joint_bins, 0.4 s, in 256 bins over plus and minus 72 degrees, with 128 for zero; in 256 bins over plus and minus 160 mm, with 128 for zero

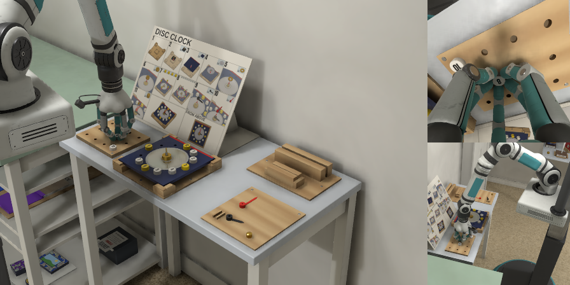R joints -38 55 105 1 20 16, 444 298 27, 0 0 -100, 93 36 0, 19, tips 0 -17 147, 17 -5 147, 10 14 147, -10 14 147, -17 -5 147. Torso joints 787. Base. Camera -260 -1207 923, 50 71 -49, 81 -58 -1

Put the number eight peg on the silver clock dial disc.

128 127 129 128 128 128 2 128 134 123 119 131 121 122 120 122 134 120 121 137 131 122 128 128 128 128
